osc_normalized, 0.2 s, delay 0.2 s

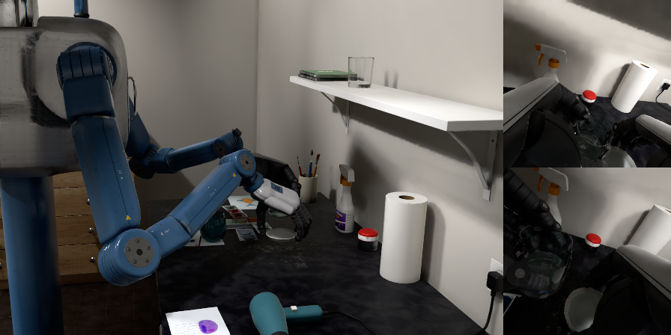R 621 -153 74, 11 25 -96, 98 -21 5, 84, tips 22 11 177, 30 115 178, 5 119 178, -18 113 173, -39 115 155. L 640 -64 151, 5 -79 -61, -100 -6 0, 64, tips 22 -20 177, 30 -104 178, 5 -106 178, -18 -101 172, -38 -122 156. Camera 182 -1675 663, 21 95 -24, 98 -21 2

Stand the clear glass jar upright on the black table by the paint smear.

[0.004, -0.002, -0.080, -0.006, -0.008, -0.012, -0.02, 0.000, 0.000, 0.000, 0.000, 0.000, 0.000, 0.000, 0.000, 0.000, 0.000, 0.000, 0.000, 0.000, 0.000, 0.000, 0.000, 0.000, 0.000, 0.000, 0.000, 0.000, 0.27, 0.000, 0.000, 0.000, 0.000, 0.000, 0.000, 0.000, 0.000, 0.000, 0.000, 0.000, 0.000, 0.000, 0.000, 0.000]
